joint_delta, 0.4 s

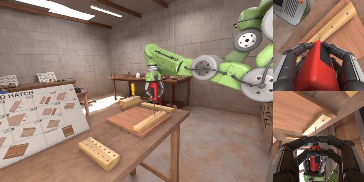R joints 11 29 54 15 153 165 -91, 566 -128 156, -26 72 -64, -94 -34 0, 0, tips 18 -8 130, 18 5 130, -18 6 130, -18 -7 130. L joints -21 12 83 18 121 150 -8, 538 6 171, -3 -4 -100, 85 52 -5, 18, tips 21 16 144, 18 -18 145, -18 -16 145, -18 17 145. Torso joints 684. Base. Camera 288 699 364, 46 -86 -21, -89 -46 -6

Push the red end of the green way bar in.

R500509486502503496503500t500501499i500497498m500497499r500503499 L504486476526517480512485t497470483i500544472m500543472r500458472 B500500500
